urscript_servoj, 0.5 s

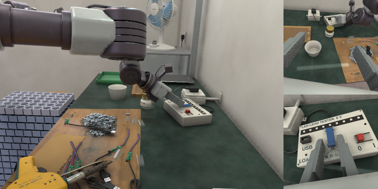R joints 87 29 -102 80 -61 -56 -19, 738 -278 51, 74 -40 -54, -47 -88 1, 26. L joints 57 47 -32 121 -61 -9 -96, 560 82 228, 52 -76 -38, -84 -53 -10, 104. Torso joints 572. Camera 90 -727 333, 67 67 -31, 72 -70 3
servoj([1.5240, 0.5055, -1.7787, 1.3995, -1.0609, -0.9786, -0.3340]) # right
rq_move(192) # right
servoj([1.0011, 0.8180, -0.5500, 2.1188, -1.0698, -0.1557, -1.6742]) # left
rq_move(0) # left
set_torso([0.572])

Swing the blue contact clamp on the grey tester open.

servoj([1.5198, 0.5073, -1.7911, 1.3853, -1.0199, -0.9683, -0.3602]) # right
